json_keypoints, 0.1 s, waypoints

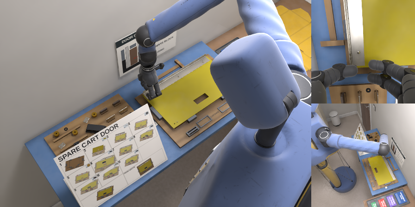R 670 -385 63, -1 0 -100, -94 35 1, 20, tips 0 -23 158, 15 20 160, -15 20 160. Base. Camera 17 407 1402, 36 -46 -81, -79 -62 1
{"arm": {"points": [670.5, -384.4, 182.8, 688.3, -392.0, 62.7, 650.9, -377.9, 63.0], "thumb": [0.0, -22.5, 158.4], "index": [15.2, 20.1, 160.0], "middle": [-15.2, 19.9, 159.9]}, "base": [0.0, 0.0, 0.000]}

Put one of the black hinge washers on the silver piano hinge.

{"arm": {"points": [676.6, -359.9, 179.0, 695.7, -360.8, 58.8, 655.7, -360.4, 59.1], "thumb": [0.0, -21.9, 157.5], "index": [15.2, 20.9, 160.0], "middle": [-15.2, 20.6, 160.0]}, "base": [-0.1, 0.6, 0.000]}
